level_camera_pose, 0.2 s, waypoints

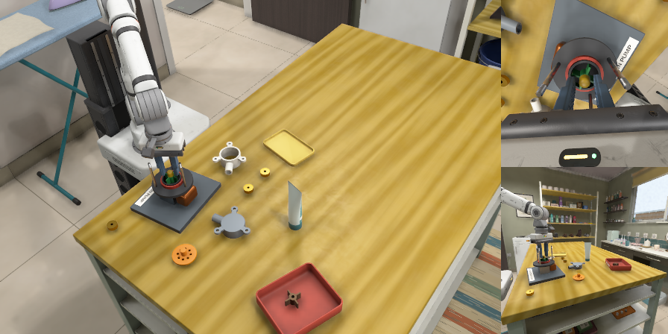R -293 910 931, 0 100 -1, -100 0 8, 27. Camera 1025, -5 70 71, 100 7 0
R427727483500600499400500508027

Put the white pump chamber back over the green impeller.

R427726483500600499400500508027
